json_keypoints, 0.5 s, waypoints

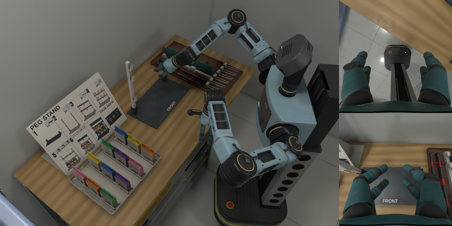R 607 -259 988, 63 -29 -73, -44 -90 -2, 30, tips 19 -23 131, 19 23 131, -19 23 131, -19 -23 131. L 365 86 974, 6 -6 -100, 2 -100 6, 112, tips 19 66 131, 19 -66 131, -19 -66 131, -19 66 131. Base. Camera 447 858 2015, 6 -63 -77, -99 -10 0
{"right": {"points": [531.5, -224.8, 1074.6, 617.5, -236.7, 988.1, 595.6, -281.7, 986.9], "thumb": [18.8, -23.0, 130.9], "index": [18.6, 23.3, 130.7], "middle": [-18.6, 23.1, 130.5], "ring": [-18.6, -23.2, 130.7]}, "left": {"points": [358.3, 92.7, 1093.1, 366.4, 20.3, 977.3, 364.4, 151.7, 969.8], "thumb": [18.6, 66.1, 131.0], "index": [18.6, -66.1, 131.0], "middle": [-18.6, -66.1, 131.0], "ring": [-18.6, 66.1, 131.0]}, "base": [0.0, 0.0, 0.000]}

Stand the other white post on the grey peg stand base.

{"right": {"points": [499.7, -450.7, 1059.3, 526.0, -433.1, 940.8, 502.0, -477.4, 939.6], "index": [18.6, 23.4, 130.6], "middle": [-18.6, 23.2, 130.4], "ring": [-18.6, -23.7, 130.7]}, "left": {"points": [358.4, 92.1, 1093.1, 366.5, 19.9, 977.1, 364.5, 151.4, 969.9]}, "base": [0.1, 0.1, 0.000]}
